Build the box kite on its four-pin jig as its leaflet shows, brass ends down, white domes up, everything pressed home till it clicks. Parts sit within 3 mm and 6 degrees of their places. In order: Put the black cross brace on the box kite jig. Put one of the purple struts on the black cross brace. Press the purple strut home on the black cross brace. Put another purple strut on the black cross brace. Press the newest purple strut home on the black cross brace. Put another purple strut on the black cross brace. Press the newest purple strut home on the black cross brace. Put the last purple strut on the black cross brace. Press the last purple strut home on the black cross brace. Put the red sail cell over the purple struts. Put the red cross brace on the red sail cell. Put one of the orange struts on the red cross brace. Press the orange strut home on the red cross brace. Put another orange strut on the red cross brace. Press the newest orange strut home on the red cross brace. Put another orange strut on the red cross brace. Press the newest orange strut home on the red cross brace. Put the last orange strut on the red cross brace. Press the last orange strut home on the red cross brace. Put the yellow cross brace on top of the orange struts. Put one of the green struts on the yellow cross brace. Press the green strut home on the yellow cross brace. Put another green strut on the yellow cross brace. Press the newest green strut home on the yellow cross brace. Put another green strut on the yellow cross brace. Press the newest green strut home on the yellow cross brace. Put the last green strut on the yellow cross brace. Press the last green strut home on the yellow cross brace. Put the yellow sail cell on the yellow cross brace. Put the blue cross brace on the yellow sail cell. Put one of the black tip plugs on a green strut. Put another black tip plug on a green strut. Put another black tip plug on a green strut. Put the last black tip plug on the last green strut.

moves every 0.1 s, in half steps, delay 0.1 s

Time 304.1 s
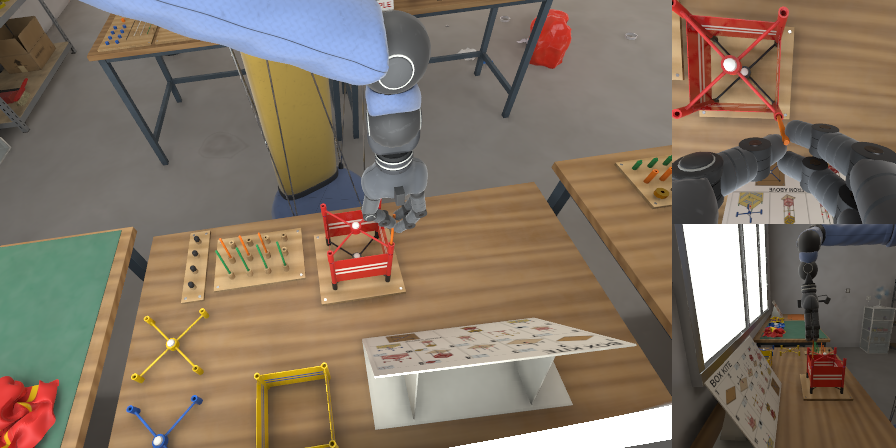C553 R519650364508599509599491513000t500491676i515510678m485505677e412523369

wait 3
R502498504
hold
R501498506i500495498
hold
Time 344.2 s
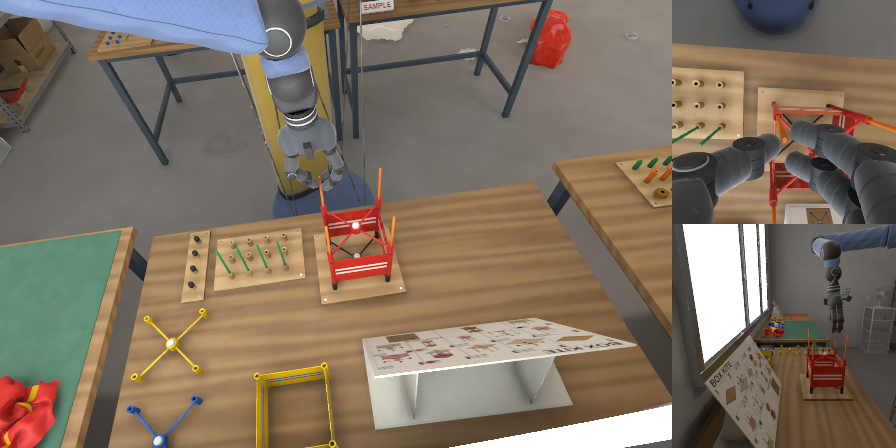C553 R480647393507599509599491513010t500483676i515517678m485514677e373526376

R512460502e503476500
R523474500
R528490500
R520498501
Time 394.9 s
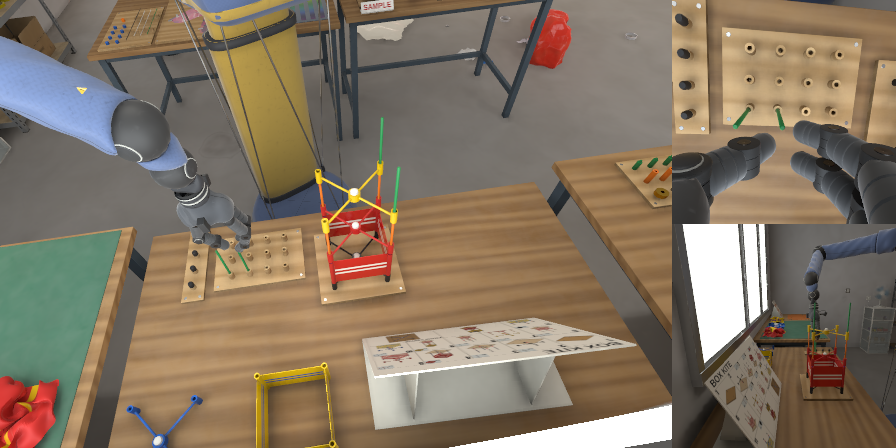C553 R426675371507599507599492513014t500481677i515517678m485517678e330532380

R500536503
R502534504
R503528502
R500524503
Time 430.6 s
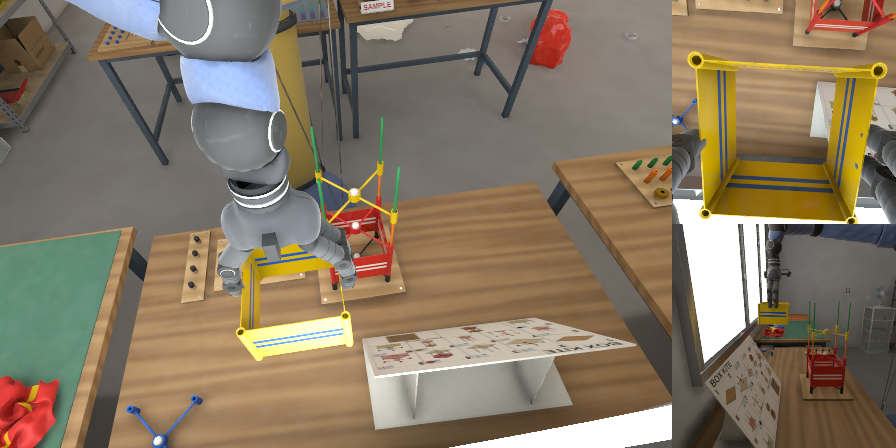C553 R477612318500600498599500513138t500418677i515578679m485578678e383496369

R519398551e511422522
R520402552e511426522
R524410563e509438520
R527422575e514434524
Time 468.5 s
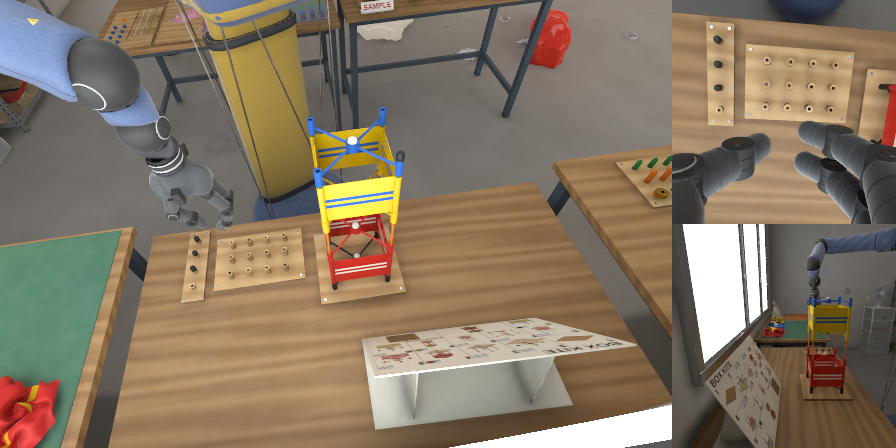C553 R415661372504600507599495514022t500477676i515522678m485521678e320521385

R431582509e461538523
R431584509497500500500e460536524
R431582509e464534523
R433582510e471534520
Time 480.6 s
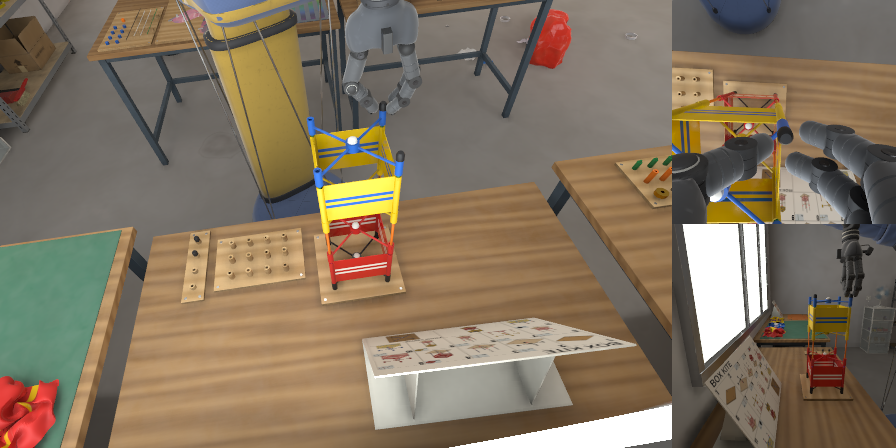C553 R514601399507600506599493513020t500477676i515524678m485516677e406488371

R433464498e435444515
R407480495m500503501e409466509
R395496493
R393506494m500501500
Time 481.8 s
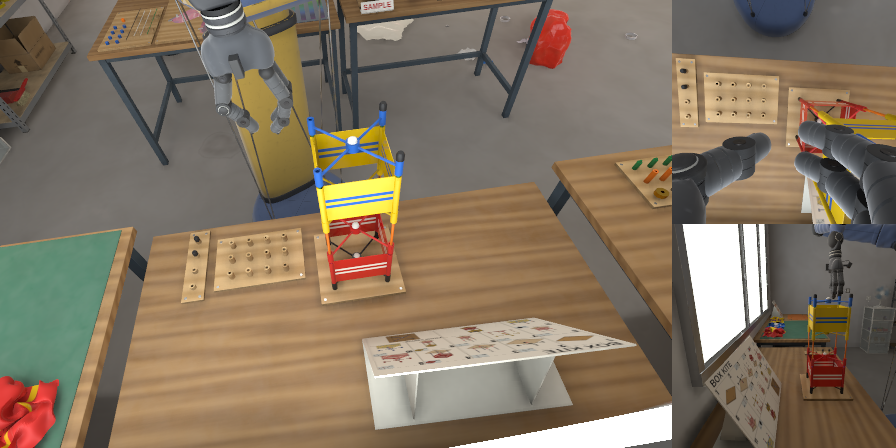C553 R453614393506600506599493513022t500477677i515522678m485521678e347494377

R436578497499500502500
R433580498
R432582499
R433582498e443552521
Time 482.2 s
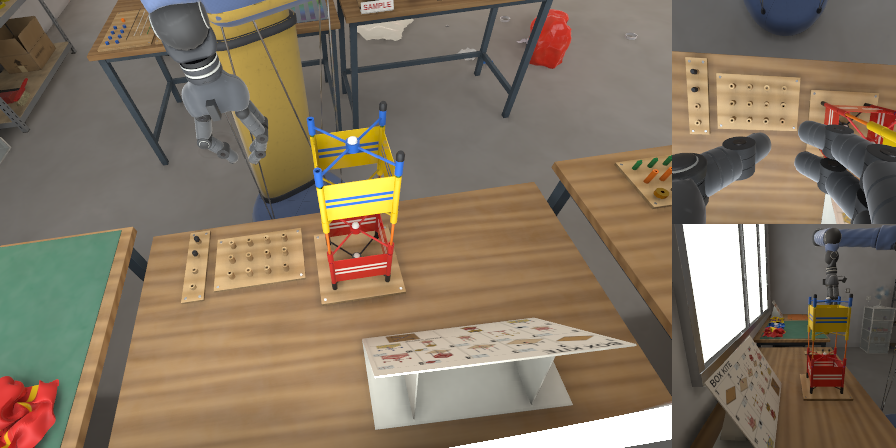C553 R440629392506600506599494513022t500477677i515522678m485521678e334508379

R433580498
R433580498497500500500
R433580498
R434582496e450544527
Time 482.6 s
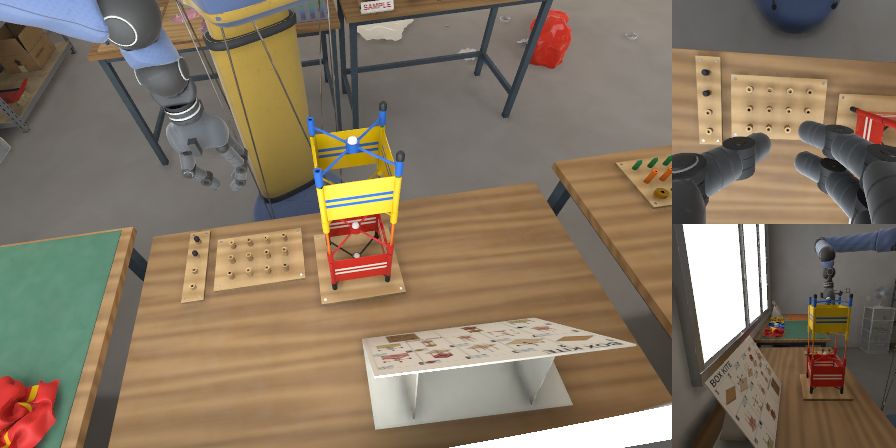C553 R423650390505600505599494513022t500477677i515522678m485521678e322518384

R434582496499500502500
R434580496
R433580498
R431580496e452534531
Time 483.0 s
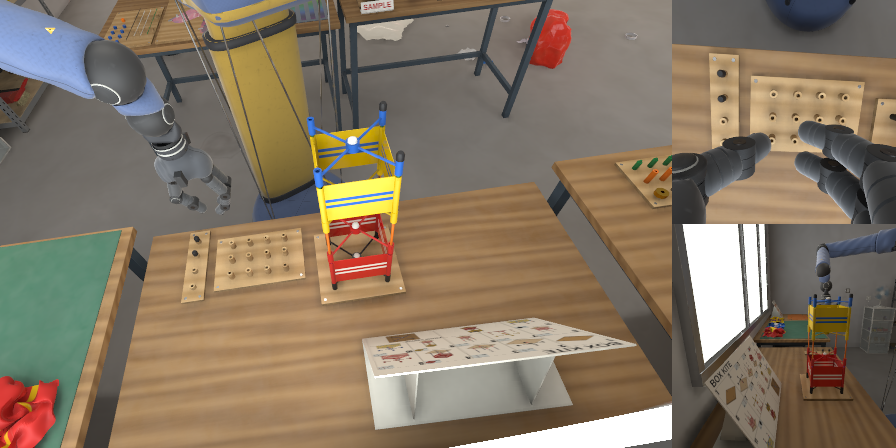C553 R411666389504600505599495513022t500477677i515522678m485521678e313527389

R431580496e459526529
R434580496
R434580496497500500500
R434580496
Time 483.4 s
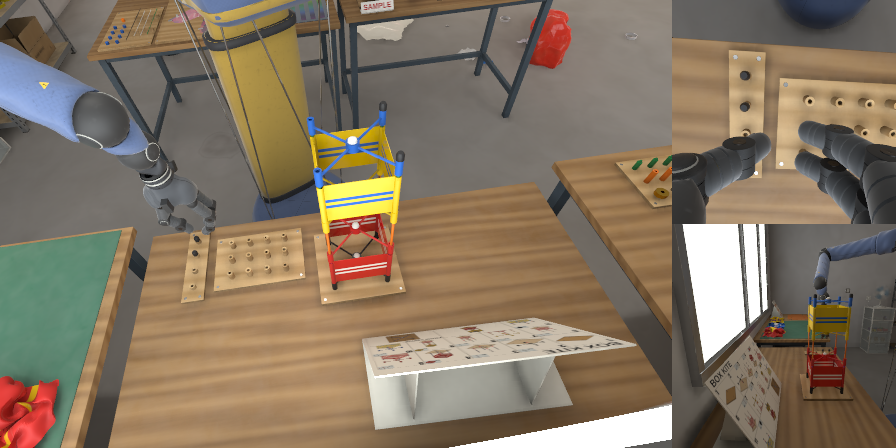C553 R396684387504600505599495513022t500477677i515522678m485521678e306533394

R436576497
R452564500
R472548500e490524510
R489526501e496518505
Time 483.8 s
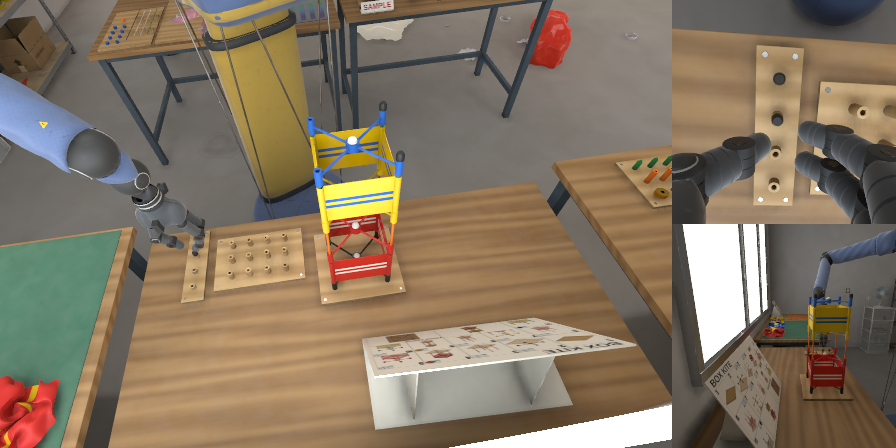C553 R385699387504600505599495513022t500477677i515522678m485521678e303538397

Re498508503
hold
R500496503
hold
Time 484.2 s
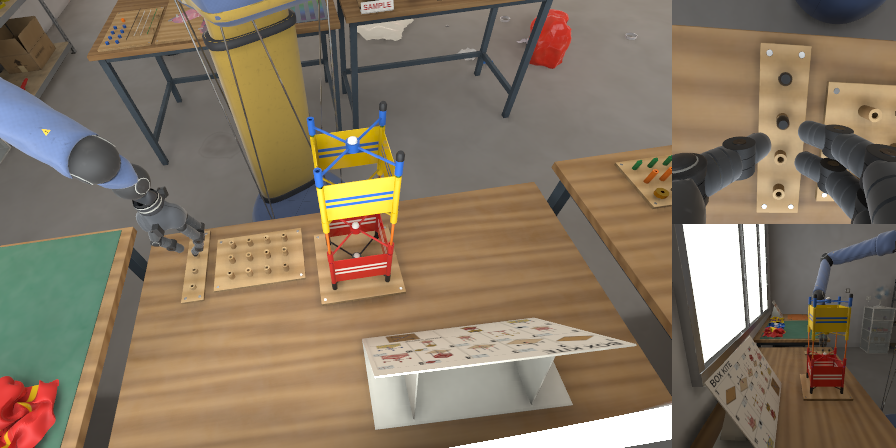C553 R385700387504600504599495513022t500477677i515522678m485521678e303539397

hold
hold
R500496500
hold
hold
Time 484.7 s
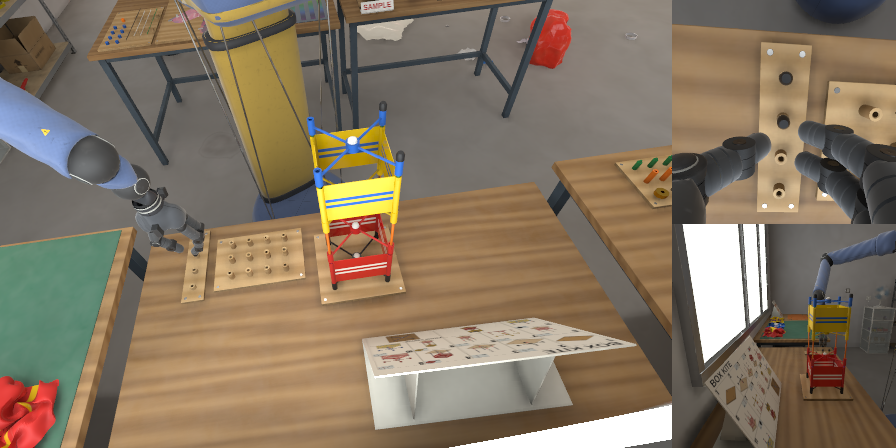C553 R385700386504600504599495513022t500477677i515522678m485521678e303539398

hold
R502512504e503516500
R501528506e502528501
R501534506e503536502
R502532504e503532502
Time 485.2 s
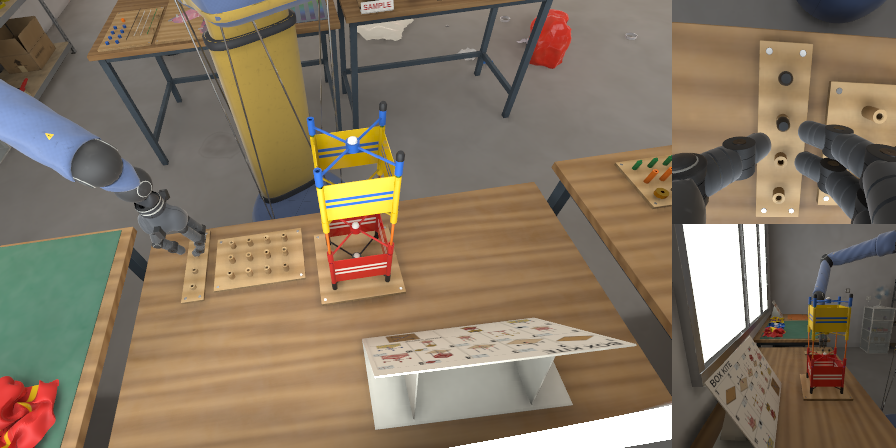C553 R385704387504600504599496513022t500477677i515522678m485521678e304544398

R502530504e506526499
R502524504e509516495
R500512503e505506497
R499502502e503504500
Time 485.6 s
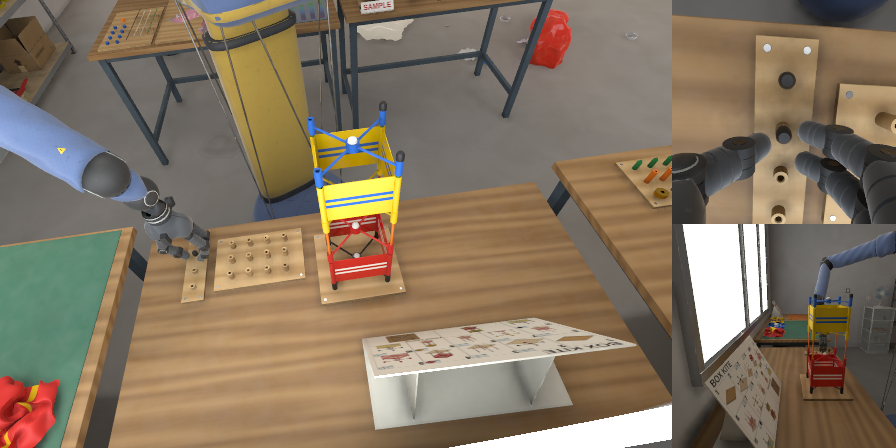C553 R385711387504600504599495513022t500477677i515522678m485521678e305547397

hold
hold
R502496501t500505500i500495500m500496500
R503496502t500506500m500495500
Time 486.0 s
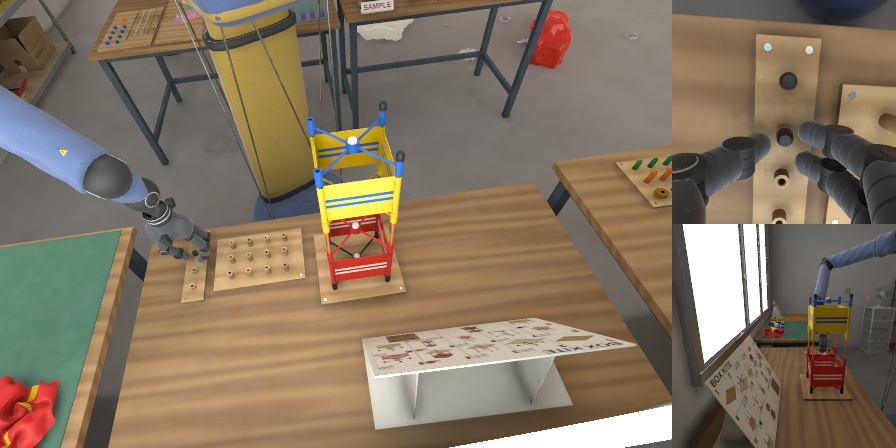C553 R385711387504600504599495513021t500478677i515521678m485521678e305547397

Rt500506500i500494500m500495500
Rt500506500i500494500m500495500
Rt500506500i500494500m500495500
Rt500501500i500498500m500495500
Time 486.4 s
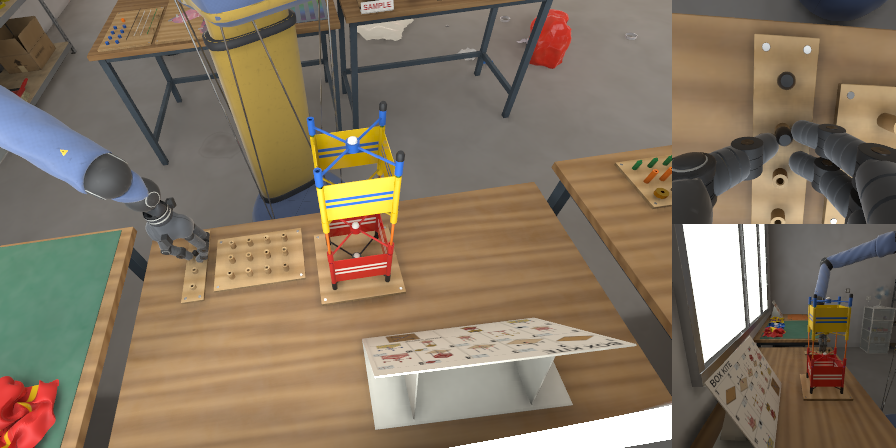C553 R385711387504600504599495513008t500484678i515515679m485514678e305547397

Rt500500499i500500499m500495500
R500494503m500495500
R500478503t500503499i500497499m500499500
R504458501t500508497i500493498m500498498
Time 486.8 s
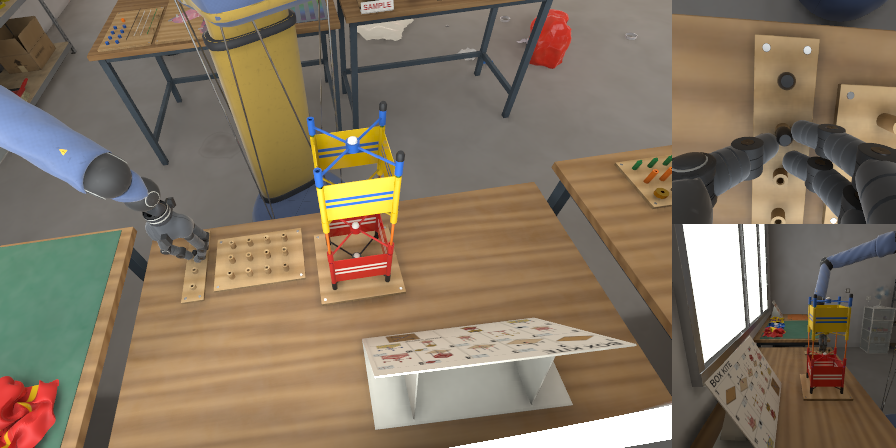C553 R385709387504600504599495513006t500484677i515516678m485509678e304547397

R517434498t500512496i500490497m500495497
R535418495t500513495i500488496m500493497
R553412488503500500500m500495498
R564412484t500510496i500487495e519474479
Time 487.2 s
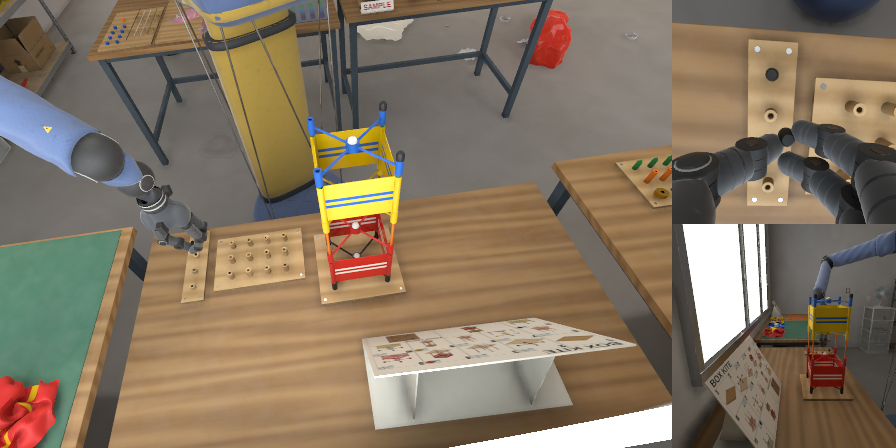C553 R392694385505600504599495513000t500488676i515516679m485504675e302542399

R569412484t500509496
R569412484
R569412484503500500500
R569412484
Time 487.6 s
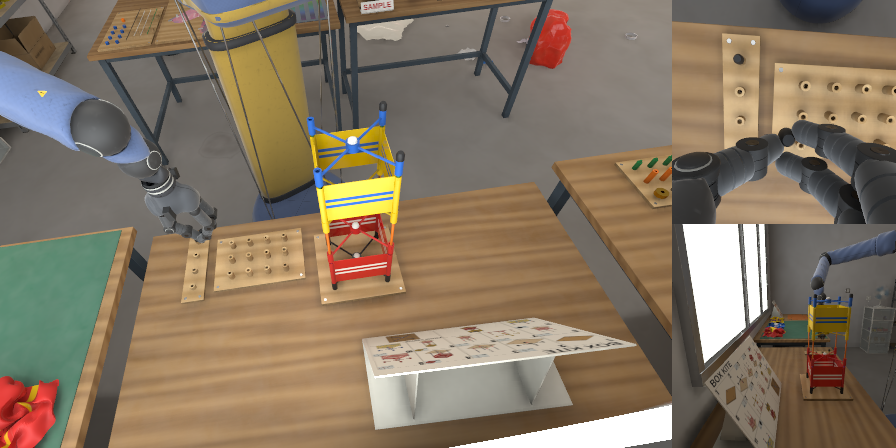C553 R406675381505600505599494513000t500488676i515516679m485503675e308537393

R568412485e536470470
R569412484
R571410482503498500500
R569412484
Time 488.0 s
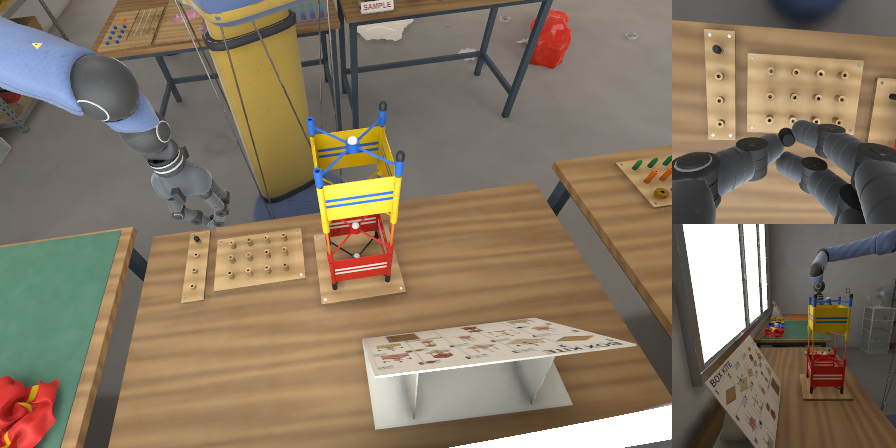C553 R422654377506600507599493514000t500488676i515516679m485503675e317531387

R566412484e542468472
R565414485i500486494e548462472
R568412485501500498500e550466476
R569412484e547464476
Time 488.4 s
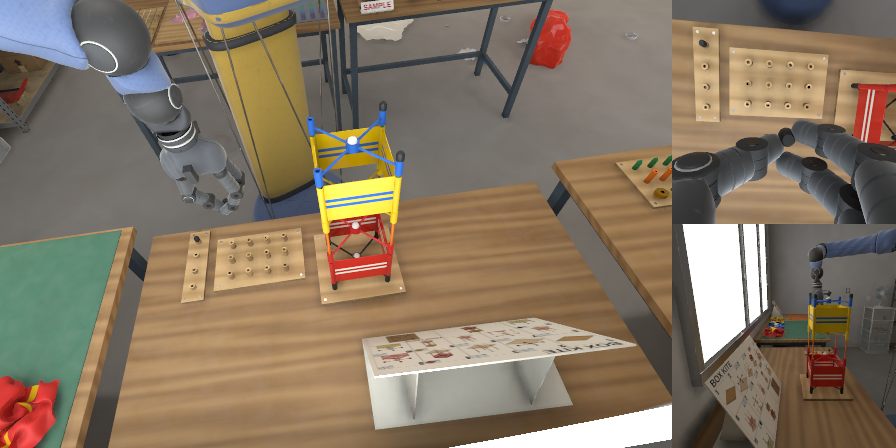C553 R437636373507600507599492514000t500488676i515516679m485503675e327523381

R566414484e551466477
R569412484e551464477
R568416485503500500500e552464480
R568410482e553460481
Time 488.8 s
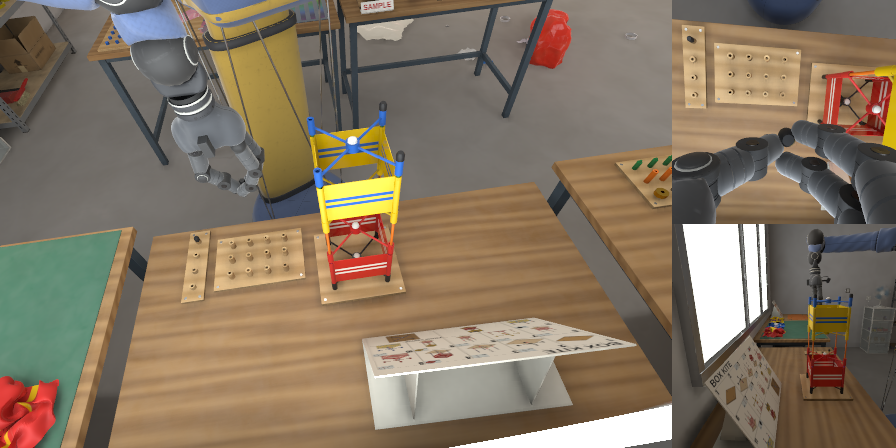C553 R449620369508599508599491513000t500488676i515516679m485503675e338515376

R566414484e555462482
R569416484e561452485
R579428484501500498500e573430489
R587440480e585410493
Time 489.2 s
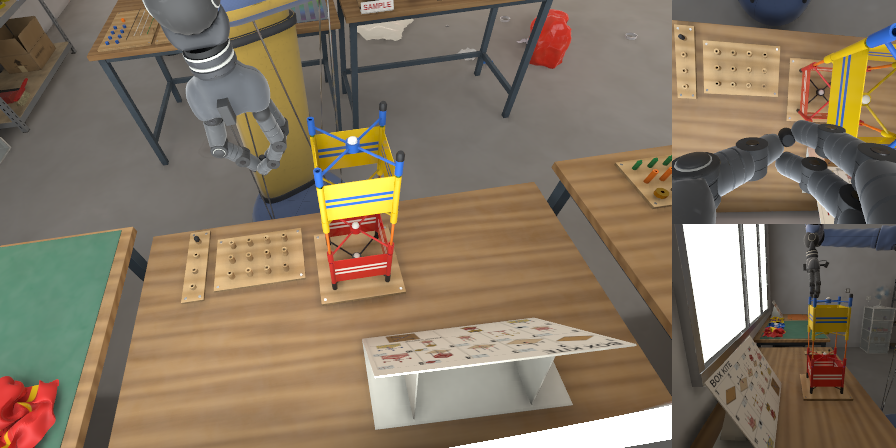C553 R465603365508599509599491513000t500488676i515516679m485503675e353503373

R596458476e595408496
R593474477e593440495
R568498482e565484493
R539516490e535510492
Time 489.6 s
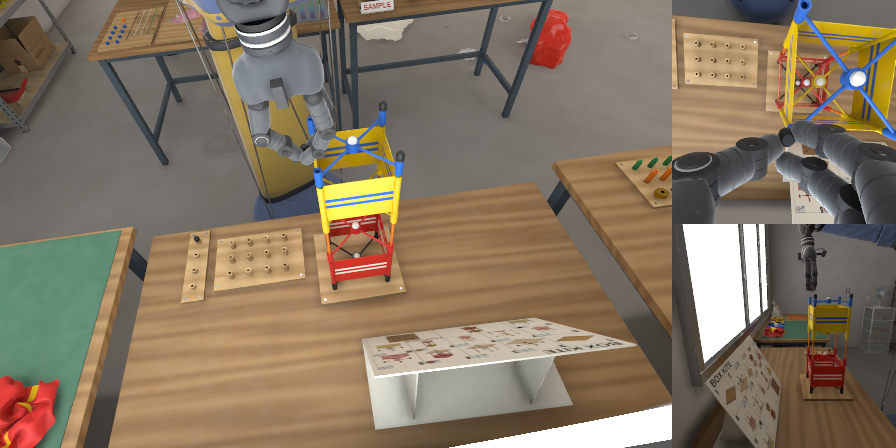C553 R483598360508599510599491513000t500488676i515516679m485503675e372489372

R512514497
hold
Rt500508497i500485494
hold
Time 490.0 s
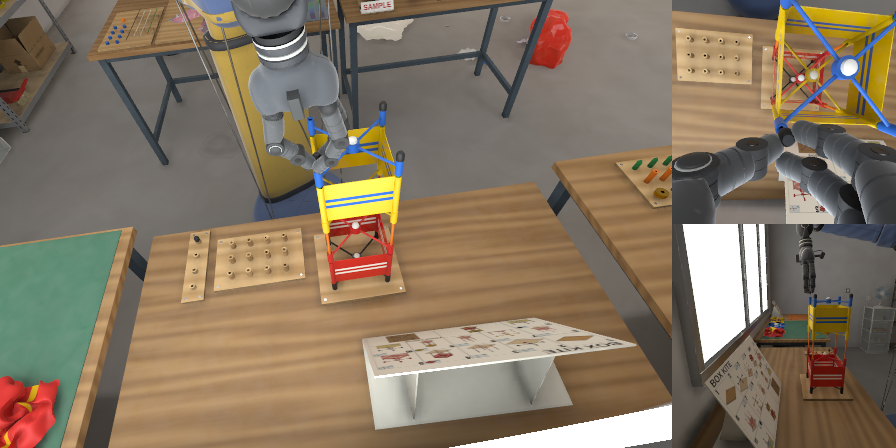C553 R485600359508599509599490513000t500488676i515516679m485503675e373490372

hold
hold
R502498504
R502498504
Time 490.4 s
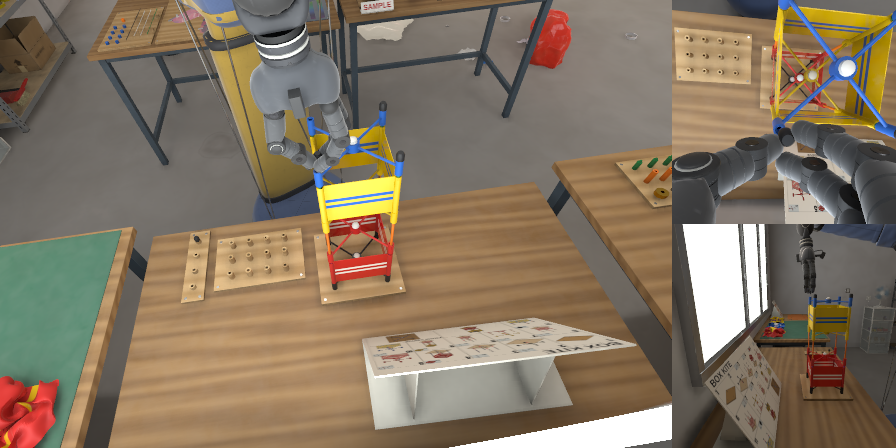C553 R485600359508599509599490513000t500488676i515516679m485503675e374490371

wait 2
R500498503501500498500t500513494i500482492m500496498
R498502503t500514494i500481492m500495498
R496504502500500497500
R494506501500500497500
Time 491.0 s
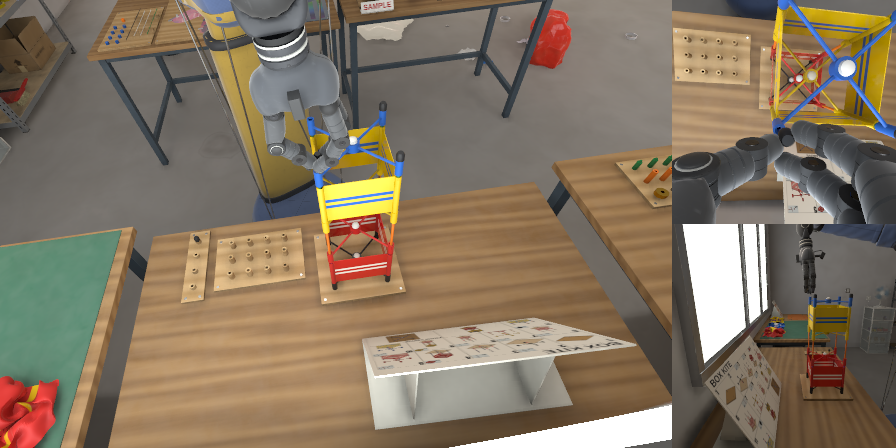C553 R485601359509599510599489513000t500488676i515515678m485502674e372491371

R496506502
R498506503
R500504503
R502504504
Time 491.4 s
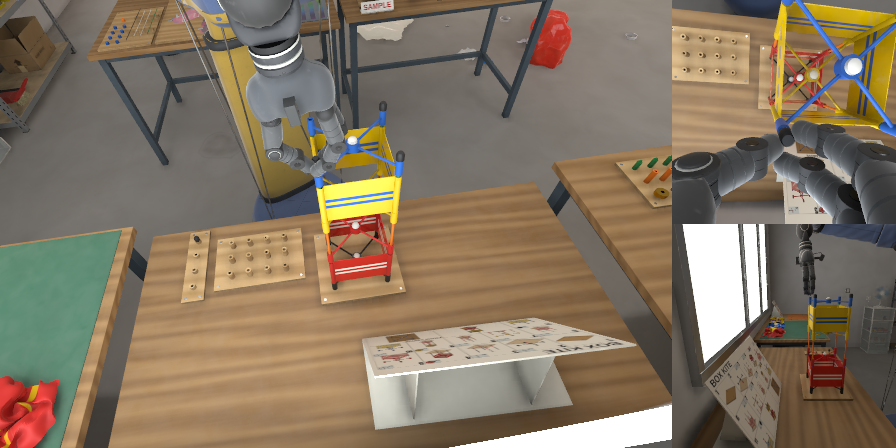C553 R484603359510599510598488513000t500488676i515515678m485501674e371492371

R502504504
R499504504
R499504504
hold
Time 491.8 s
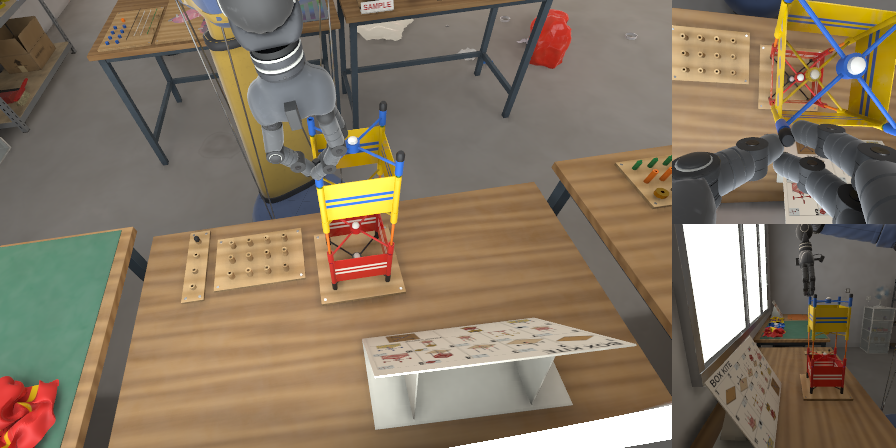C553 R484604359510599510598488513000t500488676i515515678m485501674e371493371

hold
hold
R502502504
R502504504502500501500
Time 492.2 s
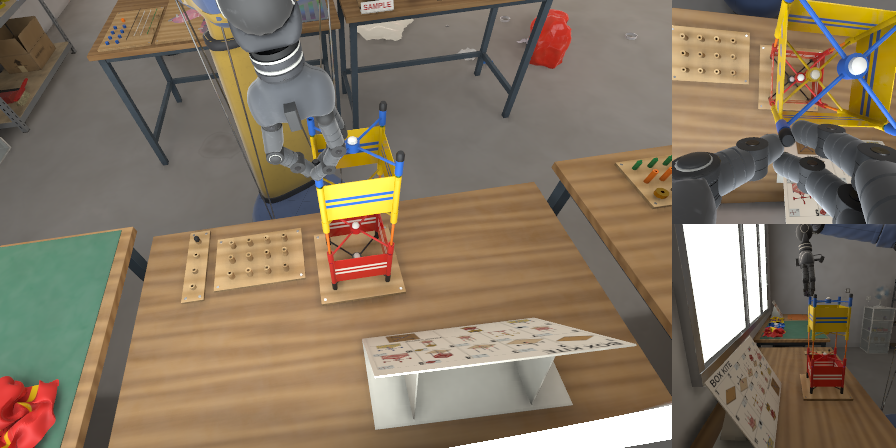C553 R484604359510599510598488513000t500488676i515515678m485501674e371493371

R502506504
R500506503503500500500
R500506503503500500500i500480491
R500506503
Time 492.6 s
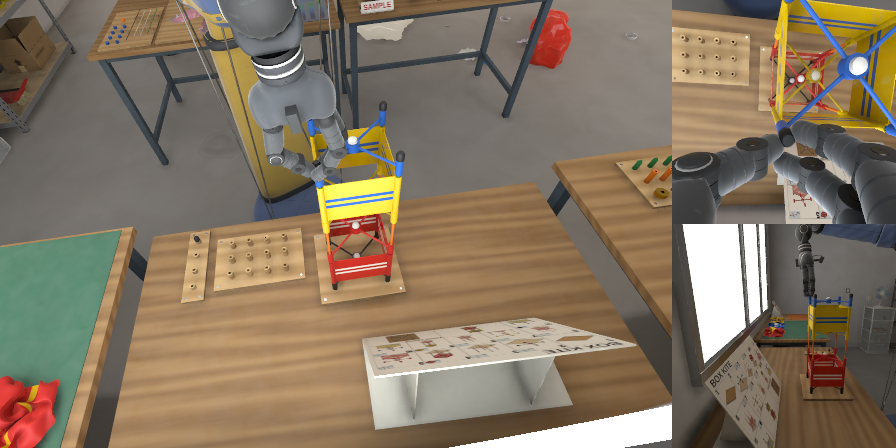C553 R484605359510599512598488513000t500489676i515515678m485501674e372494371

R502506504
R502508504
hold
hold
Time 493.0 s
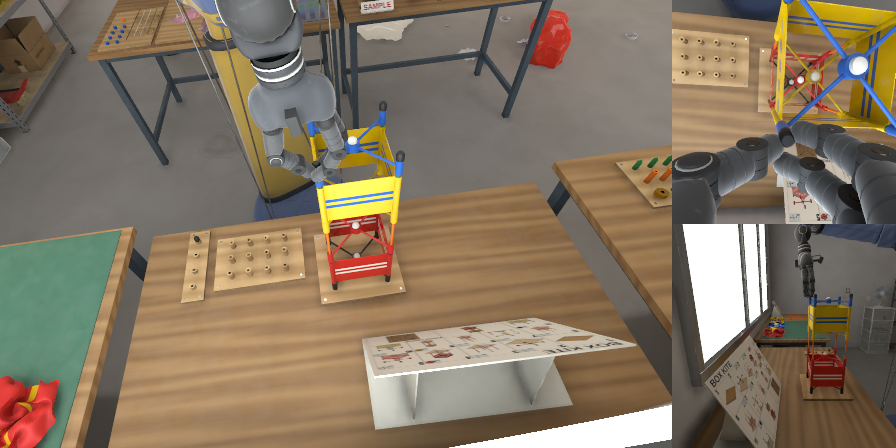C553 R484605359510599512598488513000t500488676i515515678m485501674e372494371

R502508504
hold
R501508506
hold
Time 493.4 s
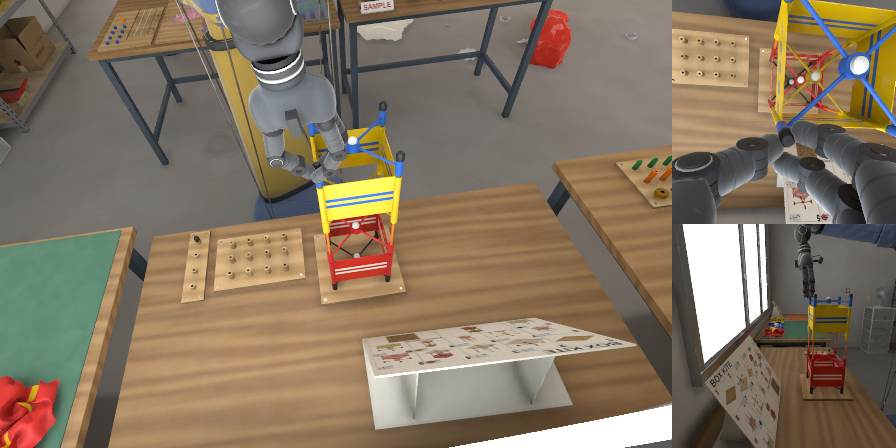C553 R484606359510599512598488513000t500488676i515515678m485501674e372495370

hold
R502498504t500510496i500485494m500498499
Rt500503499i500495499m500499500
Rt500499500i500501500m500501500
R500498503t500498500i500502500m500502500
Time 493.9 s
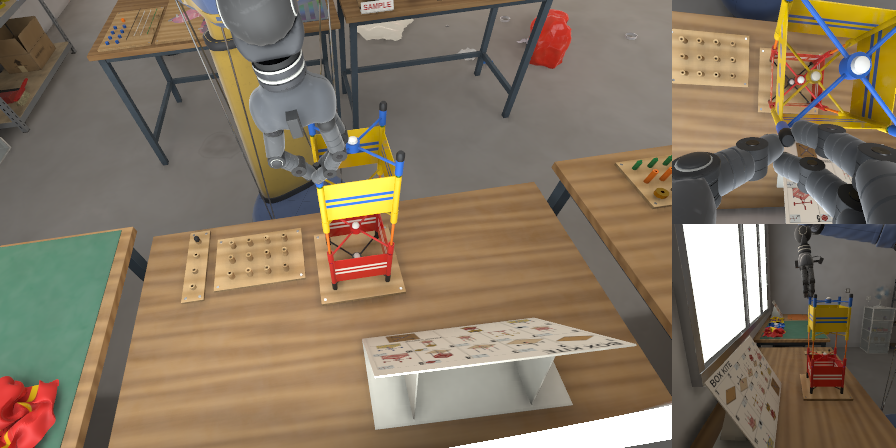C553 R484606359510599512598488513000t500488676i515516678m485502675e372495371

R500496503t500497500i500503500m500504500
R502492504t500496499i500503499m500505500
R502472504t500491500i500508499m500514502
R495454506499500502500i500506500m500514503
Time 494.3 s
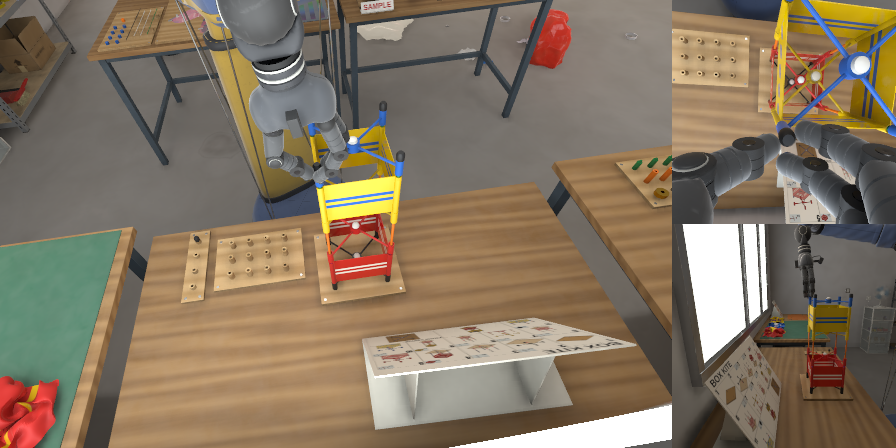C553 R484604359510599512598488513010t500482676i515521678m485508675e372494371

R469450516i500501500m500512503
R441462529m500507502e441482517
R416488538499500502500m500504501e423472526
R405514542e419488525
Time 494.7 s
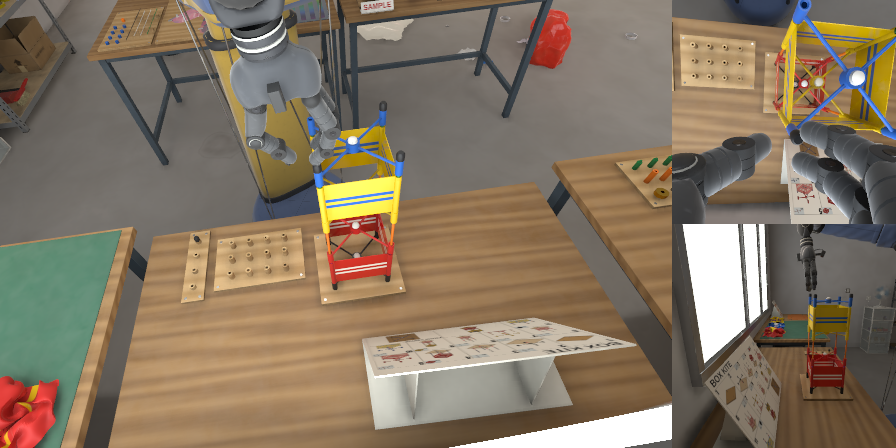C553 R476597362510599511598489513021t500477676i515522678m485520678e360488375

R414542541e424522516
R424564534500500503500
R432578530e441562504
R435580530499500502500e441564507
